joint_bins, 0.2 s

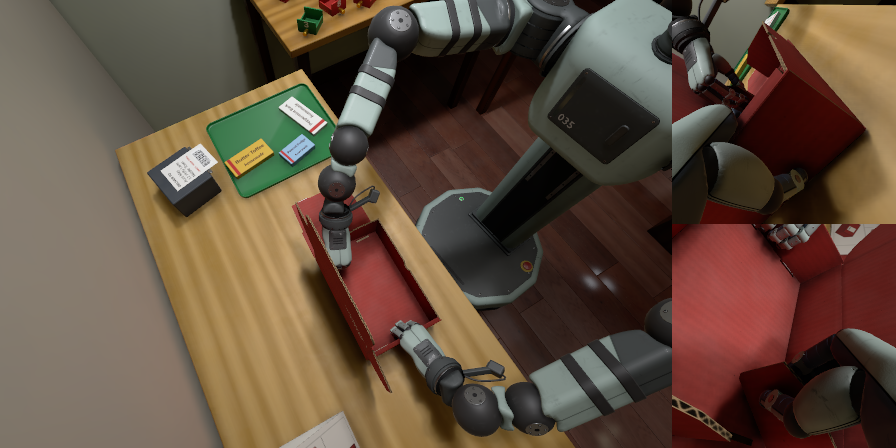R joints 99 28 65 71 34 -15 -101, 619 -111 35, 13 -8 -99, 47 88 -1, 0, tips 15 35 102, 16 45 105, 3 41 103, -10 37 100. L joints 96 19 32 50 -26 -57 -83, 589 106 20, 2 -21 -98, 4 98 -21, 4, tips 14 -35 102, 18 -51 104, 4 -53 104, -11 -56 102. Torso joints 679. Base. Camera 731 77 759, -20 -33 -92, -82 57 -3

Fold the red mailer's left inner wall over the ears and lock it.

128 128 128 128 128 128 128 0 128 128 128 128 128 128 128 128 128 128 128 128 128 128 128 128 128 128 128 0 128 131 129 127 127 128 128 127 128 128 128 128 128 128 128 128
